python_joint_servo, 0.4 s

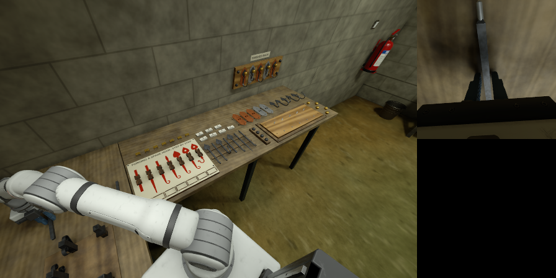R joints -29 73 46 4 66 34, 680 359 16, -11 2 -99, -13 -99 0, 19. Torso joints 539. Base. Camera -21 89 774, 48 -53 -70, -74 -67 0
arm.servo_j([-0.503, 1.282, 0.801, 0.078, 1.149, 0.602])
arm.gripper.move(0.019)
torso.move(0.539)
base.move(0.000, 0.000, 0.000)

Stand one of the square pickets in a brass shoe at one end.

arm.servo_j([-0.503, 1.283, 0.803, 0.078, 1.147, 0.601])
arm.gripper.move(0.000)
